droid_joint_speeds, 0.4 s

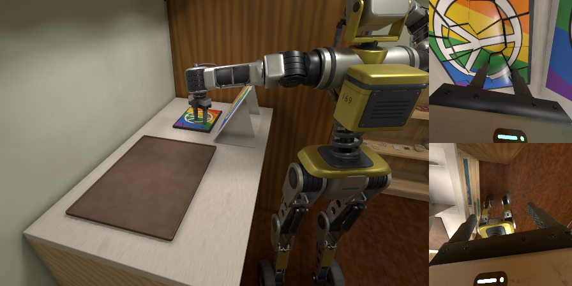R joints 109 34 -65 110 -60 116 -93, 321 -118 1258, 0 0 -100, 0 -100 0, 110. L joints 48 77 -64 83 -97 74 -39, 393 509 898, 0 0 -100, -68 -73 0, 49. Torso joints 485. Base. Camera -667 501 1441, 84 -5 -54, -6 -100 0

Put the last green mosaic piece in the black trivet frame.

[0.00, 0.00, 0.00, 0.00, 0.00, 0.00, 0.00, 0.00, -0.02, -0.02, -0.01, -0.03, -0.01, -0.03, -0.01, 0.62, 0.000, 0.000, 0.000, 0.000]
